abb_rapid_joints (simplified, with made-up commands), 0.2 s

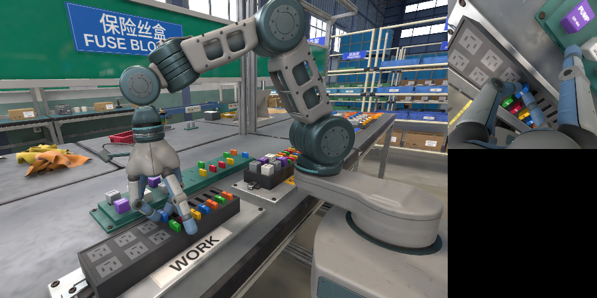R joints 12 -64 20 97 -7 64 151, 444 283 68, -6 1 -100, -5 -100 -1, 8, tips 0 -14 157, 109 0 150, 0 12 157, -102 0 154. Torso joints 584. Base. Camera 69 504 326, 62 -73 -29, -77 -64 -4
MoveAbsJ [12.2,-63.7,20.2,97.4,-7.4,63.9,151.1], v10, fine, tool0;
g_MoveTo 7.5;
Set_thumb [0.0,-14.1,156.8];
Set_index [108.7,0.0,150.5];
Set_middle [0.0,12.5,157.3];
Set_ring [-101.7,0.0,154.3];
Set_torso [583.6];
Set_base [0.0,0.0,0.0];

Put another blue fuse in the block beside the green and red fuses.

MoveAbsJ [12.0,-63.3,19.5,97.0,-7.7,64.9,151.2], v30, fine, tool0;
g_MoveTo 21.3;
Set_thumb [0.0,-22.1,156.8];
Set_index [112.7,0.0,147.5];
Set_middle [0.0,21.5,157.3];
Set_ring [-107.7,0.0,150.4];
